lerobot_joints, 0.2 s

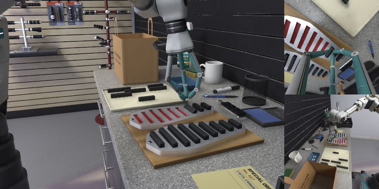R joints 125 32 -119 99 103 -72 46, 673 -149 68, 18 -4 -98, 95 26 16, 9, tips 0 -11 200, 11 6 199, -6 7 197. Torso joints 289. Base. Camera 432 -833 323, 13 94 -33, 99 -14 -1
{"j1.pos": 124.8, "j2.pos": 31.6, "j3.pos": -119.1, "j4.pos": 99.1, "j5.pos": 103.0, "j6.pos": -71.8, "j7.pos": 46.1, "grip.pos": 5, "thumb_x.pos": 0.0, "thumb_y.pos": -10.6, "thumb_z.pos": 199.9, "index_x.pos": 10.8, "index_y.pos": 6.2, "index_z.pos": 199.4, "middle_x.pos": -5.6, "middle_y.pos": 7.4, "middle_z.pos": 197.1, "t1.pos": 289.4, "forward.pos": 0.0, "left.pos": 0.0, "turn_left.pos": 0.0}

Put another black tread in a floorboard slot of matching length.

{"j1.pos": 125.1, "j2.pos": 33.7, "j3.pos": -116.8, "j4.pos": 107.3, "j5.pos": 100.1, "j6.pos": -66.4, "j7.pos": 37.5, "grip.pos": 5, "thumb_x.pos": 0.0, "thumb_y.pos": -10.2, "thumb_z.pos": 199.4, "index_x.pos": 10.5, "index_y.pos": 6.9, "index_z.pos": 199.6, "middle_x.pos": -5.9, "middle_y.pos": 7.0, "middle_z.pos": 197.4, "t1.pos": 289.3, "forward.pos": -0.1, "left.pos": -0.1, "turn_left.pos": 0.0}
